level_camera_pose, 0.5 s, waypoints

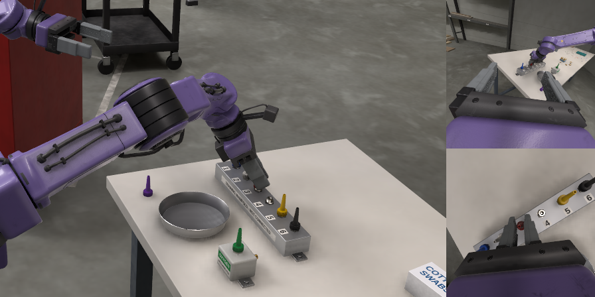R 138 756 1309, 53 85 2, 4 0 -100, 19. L -230 577 1538, 95 10 -29, -29 0 -96, 94. Camera 819, 4 47 88, 100 -8 0
R534689577553585502504500400019 L442644634595510471471500404094

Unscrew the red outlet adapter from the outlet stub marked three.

R534689578536585539572500431000 L443644635595510471471500404094
